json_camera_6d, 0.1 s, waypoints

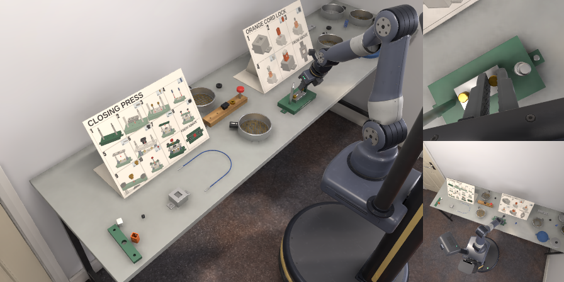R 399 -238 1641, -24 38 89, 84 -38 38, 13. Base. Camera 1060, 0 -71 -71
{"arm": {"position": [0.399, -0.238, 1.641], "rotation": [-0.486, -0.844, 0.230, 0.842, -0.380, 0.384], "gripper": 0.013}, "base": [0.000, 0.000, 0.000]}

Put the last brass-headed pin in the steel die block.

{"arm": {"position": [0.400, -0.236, 1.644], "rotation": [-0.487, -0.844, 0.226, 0.842, -0.385, 0.378], "gripper": 0.009}, "base": [0.000, 0.001, 0.000]}
